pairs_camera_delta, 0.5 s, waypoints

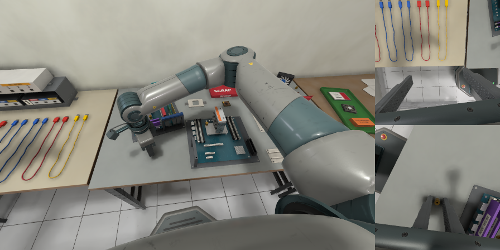R -162 109 611, -1 62 79, -49 -69 53, 26. L -555 8 319, 0 62 79, 97 -17 14, 128. Base. Head -12 52. Camera 564, 0 -62 -79

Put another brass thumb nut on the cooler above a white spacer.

R: position x=+0 y=+1 z=+1 rotation rx=+0.0 ry=-0.2 rz=-0.4 grip=-26 | L: position x=+0 y=+0 z=+0 | base forward=+0 left=+0 turn_left=+0.0
